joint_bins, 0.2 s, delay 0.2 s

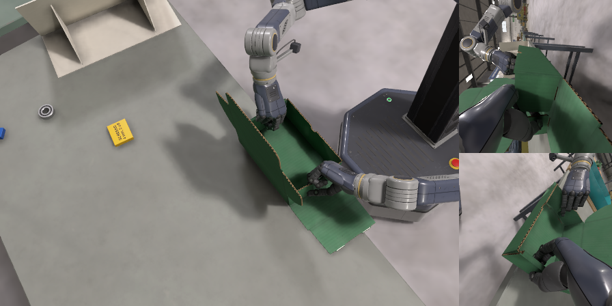R joints 25 79 -56 69 78 -92 -53, 582 -118 842, 20 -23 -95, 9 97 -21, 3, tips 13 43 124, 22 60 122, 6 62 122, -10 43 56, -22 42 51. L joints 40 56 -50 82 86 -64 -93, 616 119 834, 71 -25 -66, 17 97 -18, 0, tips 14 -40 123, 17 -52 125, 7 -44 68, -9 -40 60, -21 -39 55. Torso joints 369. Base. Camera 978 465 1989, -20 -42 -88, -83 56 -8

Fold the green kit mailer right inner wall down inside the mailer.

128 128 128 128 128 128 128 0 128 128 128 128 128 128 128 128 128 128 128 128 128 128 128 128 128 128 128 128 128 128 0 128 128 128 128 128 128 128 128 127 128 128 128 128 128 127 128 128 128 128
